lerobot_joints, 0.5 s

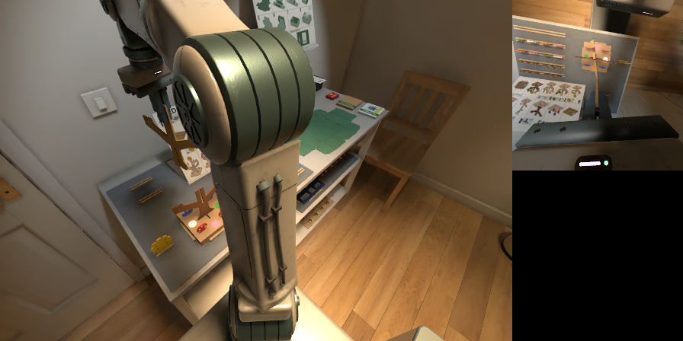R joints 42 4 33 86 -2 90 -22, 465 -76 412, 1 0 -100, -24 97 0, 4. Torso joints 509. Base. Camera -18 93 684, 51 -50 -70, -70 -72 0
{"j1.pos": 41.8, "j2.pos": 4.1, "j3.pos": 33.3, "j4.pos": 86.5, "j5.pos": -2.0, "j6.pos": 89.8, "j7.pos": -22.3, "grip.pos": 3, "t1.pos": 509.4, "forward.pos": 0.0, "left.pos": 0.0, "turn_left.pos": 0.0}

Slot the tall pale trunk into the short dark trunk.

{"j1.pos": 45.1, "j2.pos": -4.3, "j3.pos": 28.7, "j4.pos": 103.2, "j5.pos": 2.1, "j6.pos": 80.1, "j7.pos": -17.6, "grip.pos": 0, "t1.pos": 509.4, "forward.pos": 0.0, "left.pos": 0.0, "turn_left.pos": 0.0}
